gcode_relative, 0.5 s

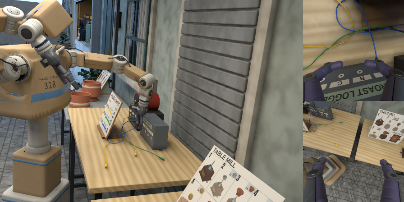R 289 -260 467, 48 35 -81, 67 -74 7, 126, tips 0 -74 146, 0 74 147. L 420 435 96, -15 5 -99, -39 92 11, 45, tips 0 31 130, 0 -30 130. Base. Camera 805 -1354 710, -17 96 -23, 98 19 9

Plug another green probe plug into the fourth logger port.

T1 G91 G1 X0.0 Y-0.9 Z-0.2
T2 G91 G1 X45.8 Y-109.5 Z-3.3 A3.3 B-6.0 C-16.5 S44.9
